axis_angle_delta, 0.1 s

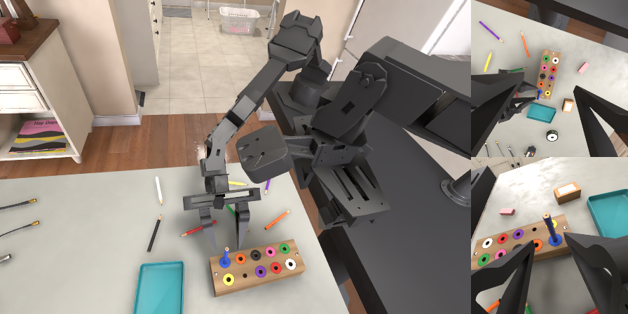R 454 66 867, -3 80 -59, 100 3 -1, 39. L 345 89 1032, -7 1 -100, -2 100 1, 66. Camera 516 245 1315, -20 -66 -73, -98 18 10

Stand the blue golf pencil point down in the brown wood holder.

right position: 0.1 -1.9 2.9; rotation: 0.65 -0.67 0.36 0.7
left position: 0.0 0.0 0.0; rotation: 0.86 -0.12 -0.49 0.1
